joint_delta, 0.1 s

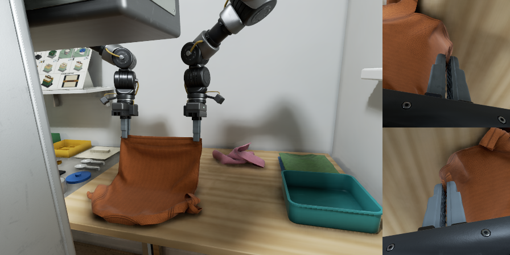R joints 84 8 -121 84 -61 9 76, 467 -103 171, -21 0 -98, -98 0 21, 4. L joints 84 19 -120 89 -62 6 70, 468 181 173, -20 0 -98, 98 0 -20, 4. Torso joints 946. Base. Camera -244 -298 388, 93 28 -24, 28 -96 -5

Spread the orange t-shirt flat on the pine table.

R497508506537498479524502 L504508492540509485527502 B514500500
